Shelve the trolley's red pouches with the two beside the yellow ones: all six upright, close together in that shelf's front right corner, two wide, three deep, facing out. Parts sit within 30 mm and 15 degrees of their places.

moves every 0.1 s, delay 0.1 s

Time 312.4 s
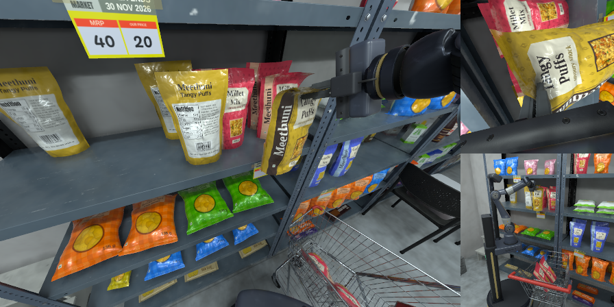C538 R543528342455541579520591465002e536535225 E513538

hold
hold
R500499502
R499498505
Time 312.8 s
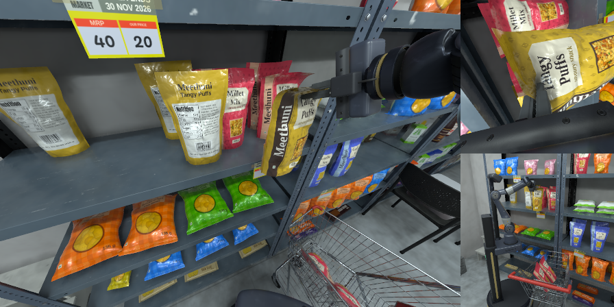C538 R543528343455541580520591465002e536535225 E513538

R499497510500501500500
R498496515500502501500
R497496520501502501500
R495496523501502501500
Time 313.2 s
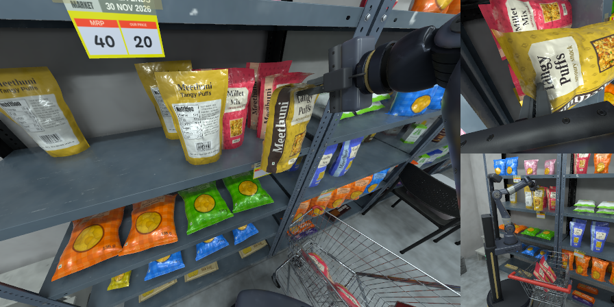C538 R542527348456541580520591464002e538534227 E513538

R493496527
R490498529
R488499532
R488498532
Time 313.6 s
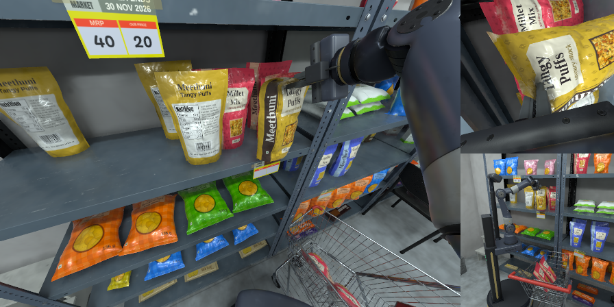C538 R538526360457541581519591464002e543532234 E513538

R489499529
R490500527
R492500523
R493500520
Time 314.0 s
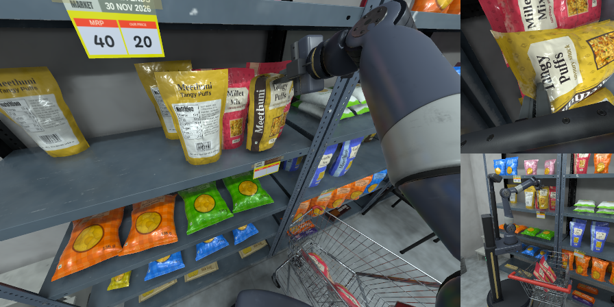C538 R532527373457541581519591464002e547531245 E513538

R494500515
R496501511
R498501507
R499503504
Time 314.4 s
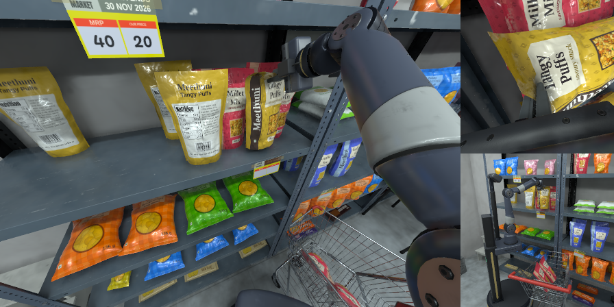C538 R530528379457541581519591464002e548531251 E513538

R500502501
R500501499
R501500498
hold
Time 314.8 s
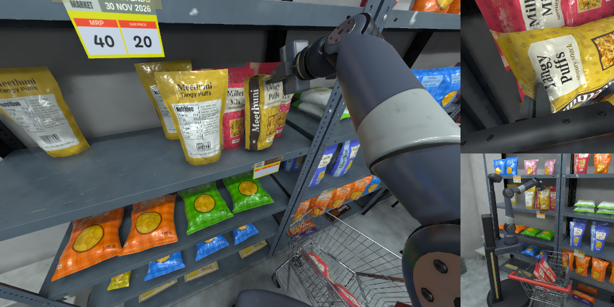C538 R529529380457541581519591464002e548531252 E513538

hold
R501498499501500500500
hold
hold
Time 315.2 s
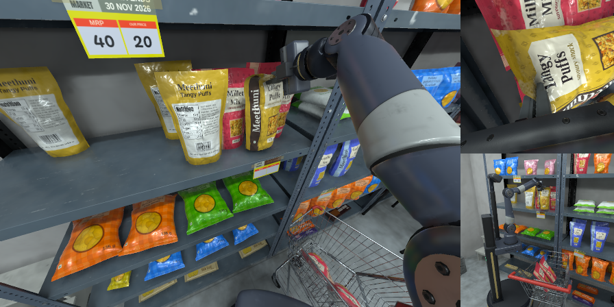C538 R529529380457540581519592464002e548531252 E513538

hold
R501500499
R501502499
R500504499
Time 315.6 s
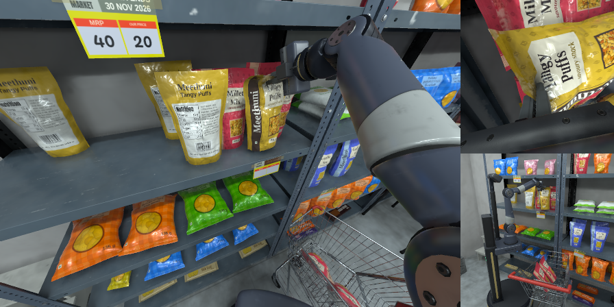C538 R529529380457540581519592464002e548531252 E513538

R500504499
R501504499
R501504499
R501505499
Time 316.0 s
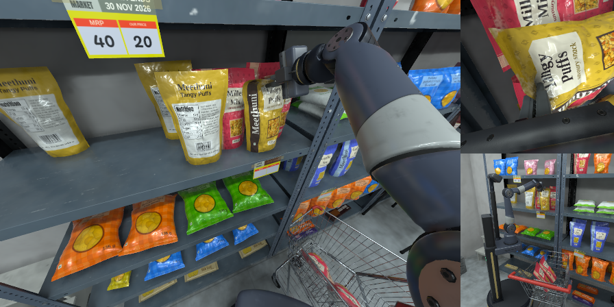C538 R529532380457540581519592464002e548531251 E513538

R501505499
R501504499
R500504499
R500505499
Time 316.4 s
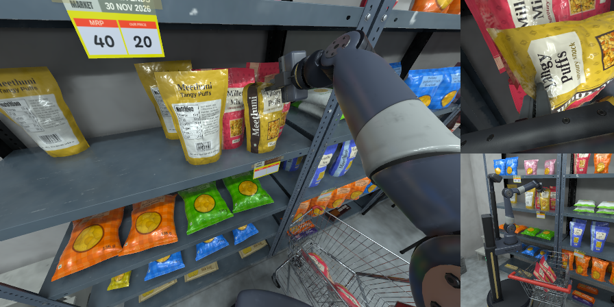C538 R529534380457540581519592464002e548531250 E513538

R501498499
hold
hold
hold
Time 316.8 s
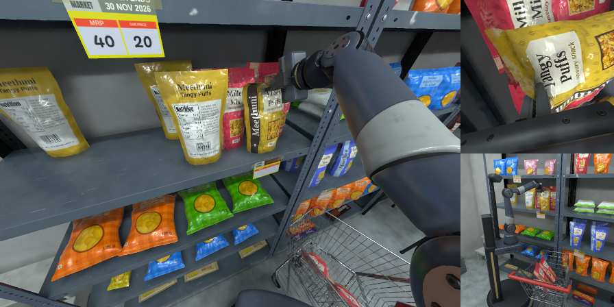C538 R529534380457540581519592464002e548531250 E513538

hold
hold
hold
hold
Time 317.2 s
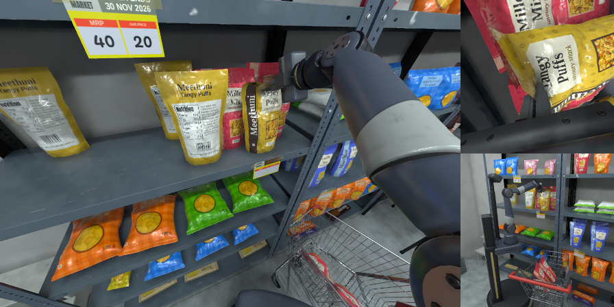C538 R529534380458540581519591464002e548531250 E513538

hold
hold
hold
hold
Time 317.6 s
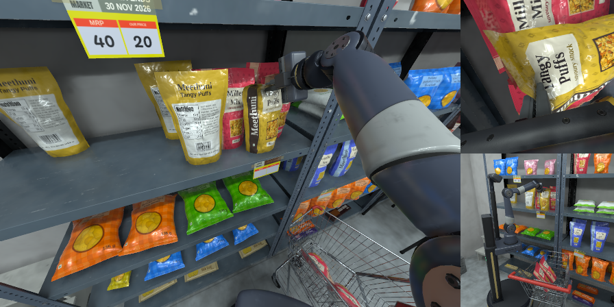C538 R529534380457540581519591464002e548531250 E513538

hold
hold
hold
hold
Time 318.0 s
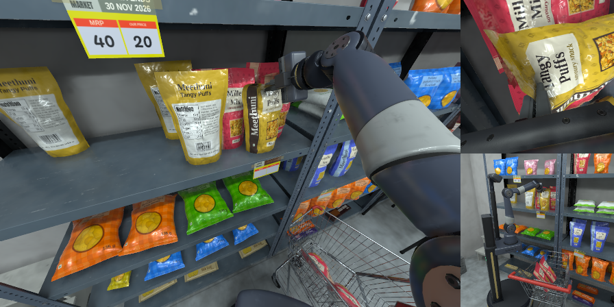C538 R529534380457540581519592464002e548531250 E513538

hold
hold
hold
hold
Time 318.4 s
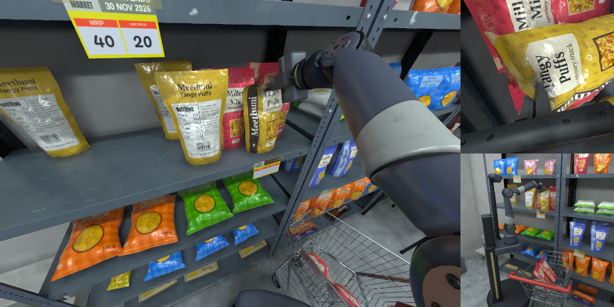C538 R529534380457540581519592464002e548531250 E513538

hold
hold
hold
hold
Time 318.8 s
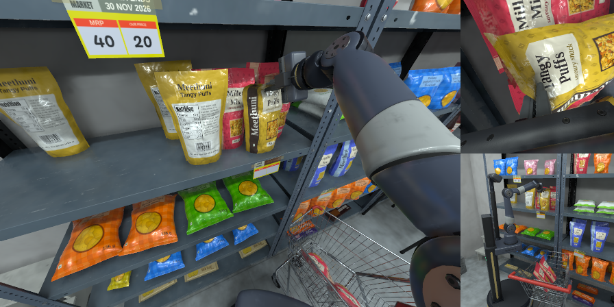C538 R529534380457540581519592464002e548531250 E513538

hold
R500498500
R500496500
R500496500
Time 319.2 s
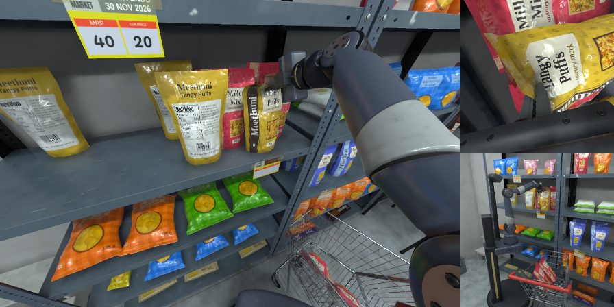C538 R529534380457540581519592464002e548531251 E513538

R500496499
R500496499
R500495500
R500495500
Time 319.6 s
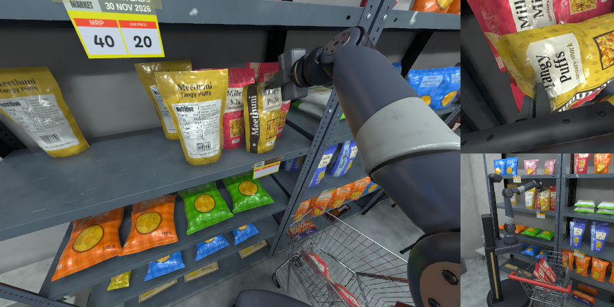C538 R529533380457540581519591464002e548531251 E513538

R500496500
R500496499
R500496499
hold
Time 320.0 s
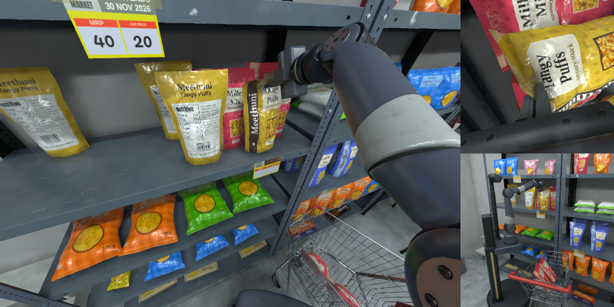C538 R528531381457541581519591464002e548531252 E513538

hold
R501499499
R501501499
R501503499
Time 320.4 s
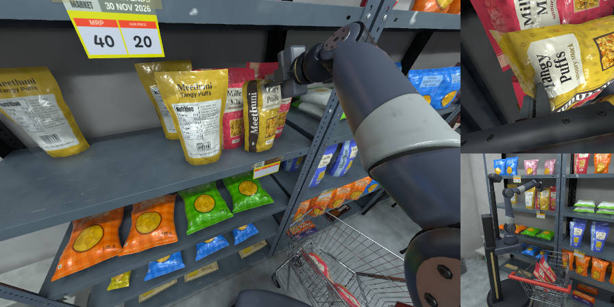C538 R528532381457540581519591464002e548531252 E513538

R501504499
R501504499
R501503499
R501501499
